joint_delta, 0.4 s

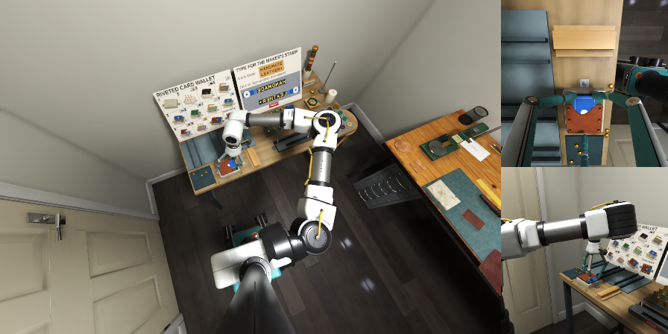R joints 105 35 -107 101 -81 74 88, 498 -49 49, -1 8 -100, -91 41 4, 77, tips 0 -25 200, 21 12 200, -74 43 200. Torso joints 290. Camera 105 -24 969, 34 -11 -93, -30 -95 0

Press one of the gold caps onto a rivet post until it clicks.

R497499499499497497500501t500500500i500500500m500500500
